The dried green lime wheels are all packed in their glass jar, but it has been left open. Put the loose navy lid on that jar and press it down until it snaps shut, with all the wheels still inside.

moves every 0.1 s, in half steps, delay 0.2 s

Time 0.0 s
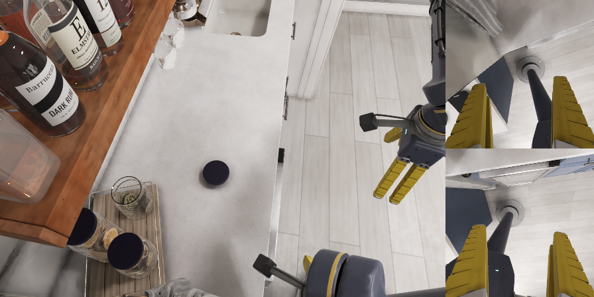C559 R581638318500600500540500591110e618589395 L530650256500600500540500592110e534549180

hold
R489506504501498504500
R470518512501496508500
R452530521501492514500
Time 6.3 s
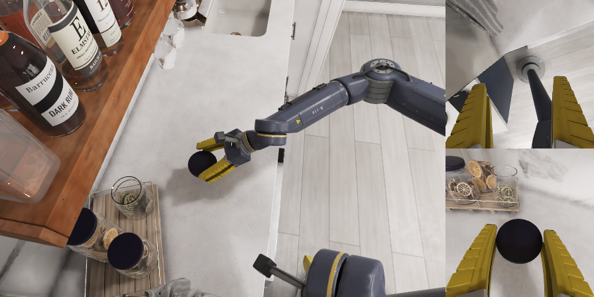C559 R473691351417555491489500599083e600653394 L530650256500600500540500592110e534549181

R415454462500514500500
R409470458500514500500e418460416
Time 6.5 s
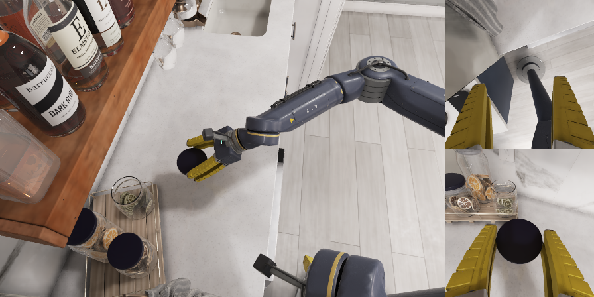C559 R466682348417555495494500600083e593647389 L530650256500600500540500592110e534549181

R404486458501514502500
R404496458501512502500e421480391
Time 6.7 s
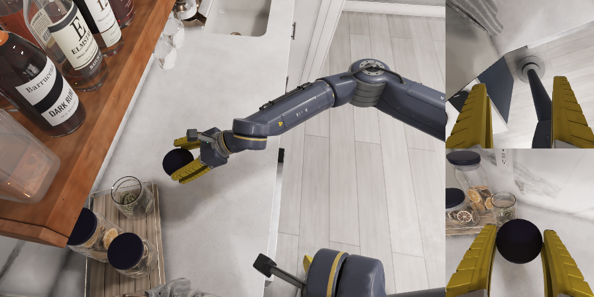C559 R457677344417555499499500600083e585644381 L530650256500600500540500592110e534549181

R407504459500512500500e427484383
R413504463503512501500
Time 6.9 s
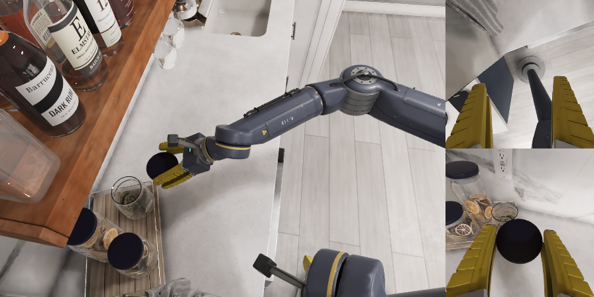C559 R449675341416555502503500600083e576640371 L530650256500600500540500592110e534549181

R428510468503508501500
R440516474501506502500
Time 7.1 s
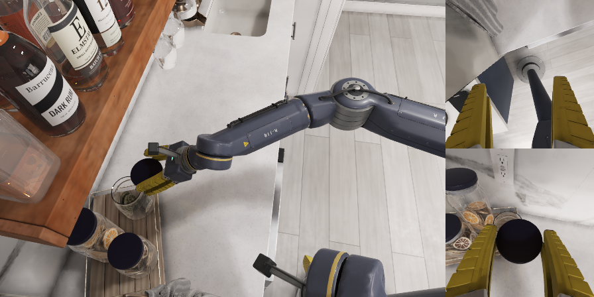C559 R436675335417555506508501600083e567638358 L530650256500600500540500592110e534549181

R459516484
R474516489
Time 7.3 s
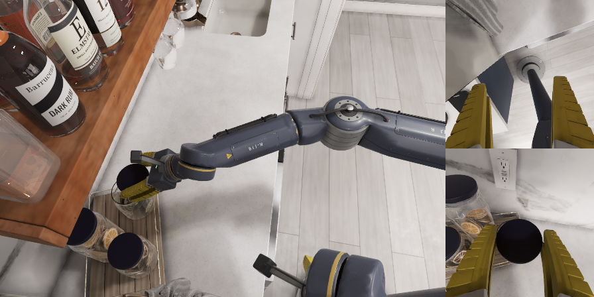C559 R428675331417555509511500599083e561639344 L530650256500600500540500592110e534549181

hold
hold
